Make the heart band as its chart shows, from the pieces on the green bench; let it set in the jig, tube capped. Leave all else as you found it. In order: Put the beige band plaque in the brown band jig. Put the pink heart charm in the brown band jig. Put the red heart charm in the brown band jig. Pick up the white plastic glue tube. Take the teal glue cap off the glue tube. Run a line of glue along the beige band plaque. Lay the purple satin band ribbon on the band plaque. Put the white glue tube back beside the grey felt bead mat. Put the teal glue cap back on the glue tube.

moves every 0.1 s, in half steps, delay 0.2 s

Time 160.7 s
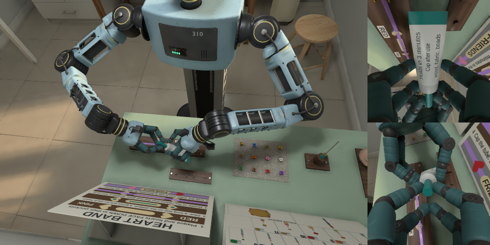C560 R460686333572568487470514406009t518486631i519512630m481508631r481495631e379654405 L472691330429570499491489401032t519523631i519475632m481478631r481521631e583669353

R507496516570572487500t500505498i500493498e492484507 L500498503486486502500t500486495i500521492m500519493r500482493
R512494517584586485500t500506497i500490496m500490495r500510495e491480505 L501498506482484503500i500521492r500482493
R513490516588590483500t500507497i500488495m500488494r500512494 L501500506482482503500
R514490514588590483500t500508497i500487494m500486493r500514493 L501500506482482503500
R515488510585588484500t500509497i500485494m500484493r500516492 L501500506483482502500
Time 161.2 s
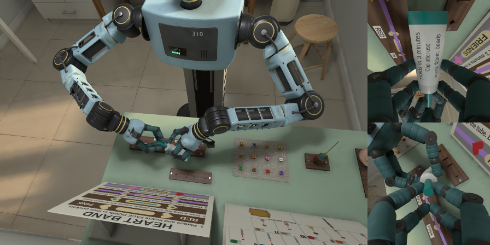C560 R461686335571569486445542428008t518488630i519512630m481507631r481496631e378652406 L472691330429569490497483402030t519522631i519476631m481479631r481520631e584670354

R513488506584586485500t500511496i500484493m500483492r500517491 L501500506485484503500
R513486503581582485500t500511495i500483492m500482490r500518489 L500500503485484503500
R513486500578580486500m500482490r500518490 L500500503485484503500
R511488499567570487500 L500498503486486502500
R508490499552554490500 L502498504490490502500
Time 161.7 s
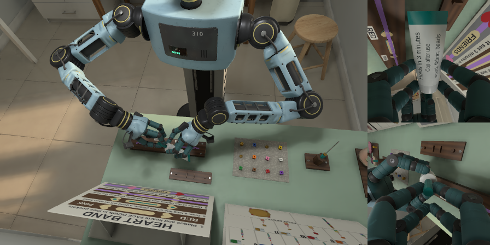C560 R463684337570570484430571504007t518488630i519511630m481507631r481496631e377649405 L472691330429566474509472404030t519522631i519476631m481479631r481520631e585673357

R507492501539540493500 L502498504493492502500
R506494499529530495500t501507497i499489495m500488494r500513493 L500500503493494502500
R512494502527524496500i499488495e497456485 L500500503493494502500
R504496501524524496500i499488495m500487494e493412484
R497494500517518498500e492406488
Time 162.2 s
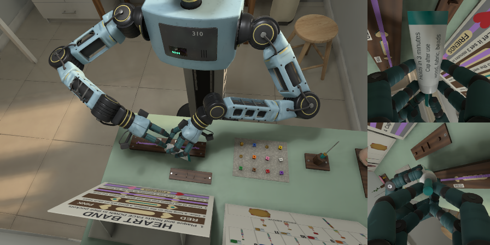C560 R465682336568571484446565554007t518488630i519511630m481507630r481496631e378647403 L472691330431563464516465408030t519522631i519476631m481479631r481520631e584675359

R490494500508512499500t500503500i499494498m500492497r500508497 L500496503497498500500
Rt500504499i499493497m500491496r500509496
R494496501t500506498i499491497m500489495r500511495
R497496500t500509496i499489495m500487493r500513493 L503498503
Rt500510496i499488495m500485493r500515492
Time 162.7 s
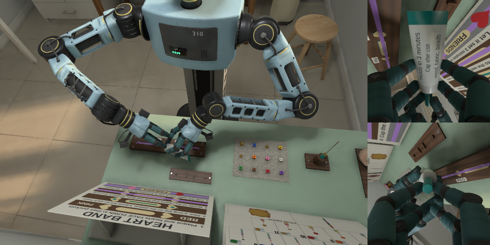C560 R465681336568572484453559566008t519487631i519511630m481507631r481496631e377635402 L472691331431562461519463409030t519522631i519476631m481479631r481520631e583676360

Rt500511496i499486494m500483492r500517491
Rt500511496i499485493m500483491r500517490
Rt500505498i500492497m500492496r500509496 Lt500488496i500519493m500516494r500485495
Rt500499500i500501500m500501500r500499500 Lt500489497i500518494m500515495r500486496
Rt500497500i500502500m500503500r500497500 Li500517494m500514495r500487496
Rt500496500i500504500m500504500r500495500 Lt500490497i500516495
R499500502500500500500t500489500i500511500m500513500r500483500 Lm500513496r500487496
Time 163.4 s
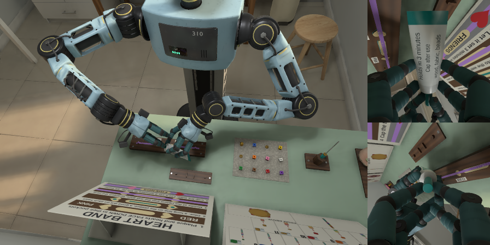C560 R465681336568571484454559566008t518487630i519511631m481508631r481496631e377634401 L472691331432562461519463409030t519522630i519476631m481479631r481520631e583676360

Rt501488500 Li500515495r500488496
Rt501494500i500507500m500510500
Rt500501500 Lt500491497
R495492503
R485482506t500499500i500502500m500503500r500497500e494486511
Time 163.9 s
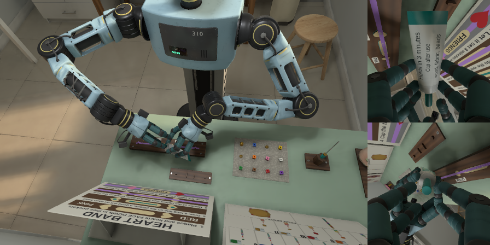C560 R465681336568572484454559566031t519475631i519522631m481521631r481479631e377634402 L472691331431561461519463409030t519523631i519476631m481479631r481520631e584676360

R470464512494496501500t500486500i500514500m500514500r500486500 L514496498
R457450522488488503500t500484500i500516500m500516500r500484500 L536492493501500498500
R444434535483482505500 L568490483502502494500e563450504
R434422547481480505500 L594490473504504488500e582426507
R432418556481478505500 L612494462507504482500e591408511
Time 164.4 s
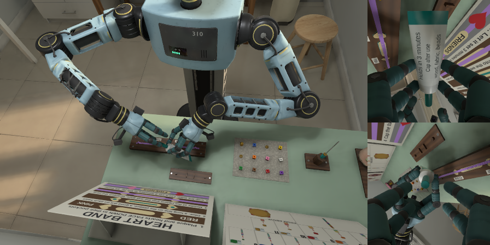C560 R460677337568571484452560564050t519466631i519532631m481532631r481468631e375632406 L474691330432562461519463409030t519523630i519476631m481479631r481520631e586675360

R437422560479476507500m500501500 L622496457510506478500
R446434554479476507500 L627500453512506476500
R458450546481476505500 L628502452512506476500
R472466532485480503500 L628506449513506474500
L628508449513506474500
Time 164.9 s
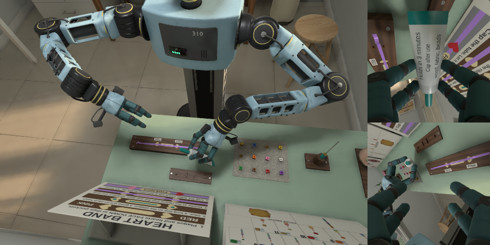C560 R448662347568572483442566547061t518461631i519538631m481539631r481461631e370629421 L495690323438571466512466407030t519523630i519476631m481479631r481520631e603658363

L627510448513508474500
L627512448511508473500
L627514448513508472500
L625518449514508473500
L625522449514508473500
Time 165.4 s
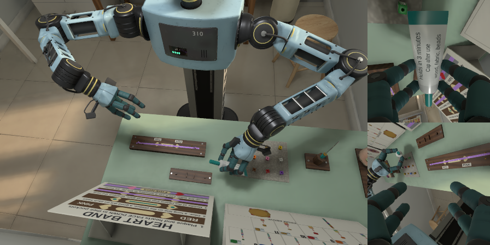C560 R444658351568571484437568537061t518461631i519538631m481539631r481461631e370629426 L521693313450583476502473404030t519523630i519476631m481479631r481520631e612644369

L623526450514508473500
L623530450515508471500
L621534448517508470500
L616540452517510470500t500491498i500514496r500489497
L609548454515510471500
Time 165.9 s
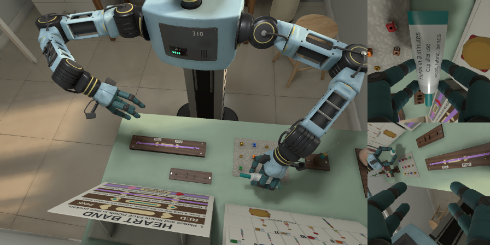C560 R444657351568571484437568537061t518461631i519538631m481539631r481461631e370629426 L546698302465593486492483402030t519523630i519476631m481479631r481520631e612642370

L590550462514508473500
L568552473513506477500
L545546482509504482500
L526538490
L512526497
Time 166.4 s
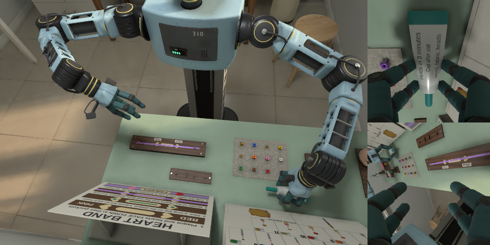C560 R444657351568572484437568537061t518461631i519538631m481539631r481461631e370629426 L567707293481598499484496401030t519523631i519476631m481479631r481521631e608648364

L506514499
L502506501500500497500
hold
hold
hold
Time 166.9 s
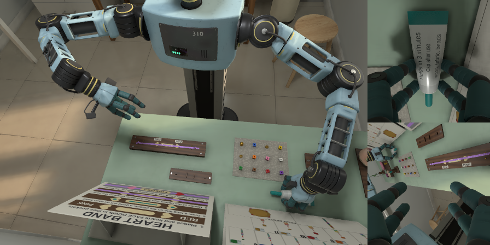C560 R444657351568572484437568537061t518461631i519538631m481539631r481461631e370629426 L570712292486599501483499402030t519523631i519476631m481479631r481521631e606650362

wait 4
L499500502t500493498i500510497m500509497r500492497
Lt500498499i500503499m500503499r500498499
Lt500501500i500499500m500499500r500501500
Lt500503500i500497500m500497500r500503500
Lt500505500i500495500m500494500r500506500
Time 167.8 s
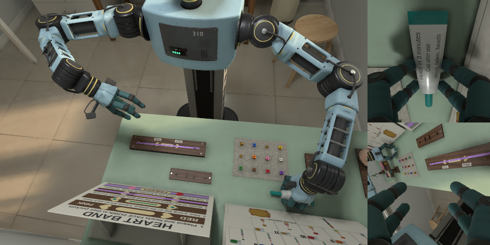C560 R444657351568571484437568537061t518461631i519538631m481539631r481461631e370629426 L570712292487599501483499402032t519524630i519475631m481479631r481521631e605650362

Lt500509500i500491500m500489500r500511500
Lt500506500i500495500m500492500r500509500
Lr500505500
L499494502
L499482502
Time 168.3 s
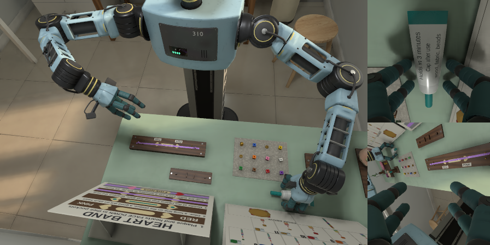C560 R444657351568571484437568537061t518461631i519538631m481539631r481461631e370629426 L570712292487599501483499402048t519532631i519468631m481469631r481531631e605650362

L497466503
L493450505
L485438509
L467426515
L446416523
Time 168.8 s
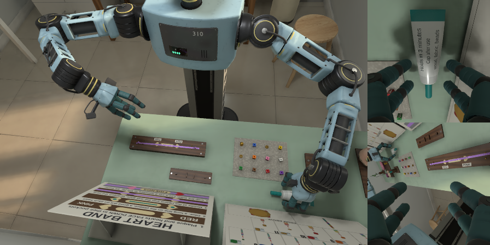C560 R444657351568571484437568537061t518461631i519538631m481539631r481461631e370629426 L569707292487599501483499402048t519532631i519468631m481468631r481532631e606649362

L427414531
L412416537
L402424539
L399430540
L403440538
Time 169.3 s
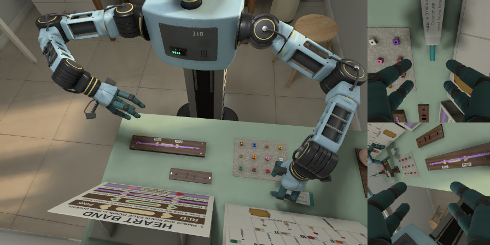C560 R444657351568571484437568537061t518461631i519538631m481539631r481461631e370629426 L557691297487599501483498401048t519532631i519468631m481468631r481532631e606646361

L413448535
L429460531
L448472523
L469484513
L485492509
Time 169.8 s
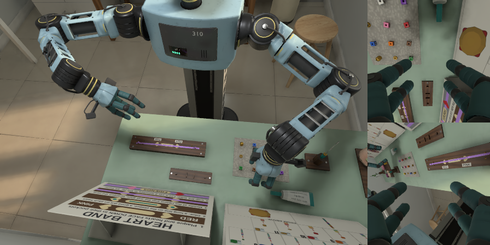C560 R444658351568571484437568537061t518461631i519538631m481539631r481461631e370629426 L539680303487599501483499401048t519532631i519468631m481468631r481532631e600647354

hold
hold
hold
hold
hold
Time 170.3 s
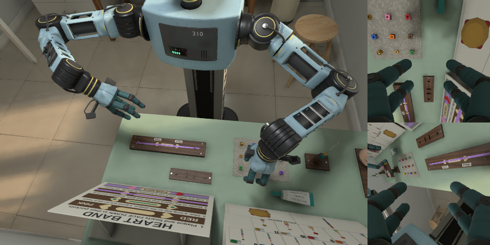C560 R444657351568571484437568537061t518461631i519538631m481539631r481461631e370629426 L537679305487599501483499402048t519532631i519468631m481468631r481532631e598648353

hold
hold
hold
hold
hold
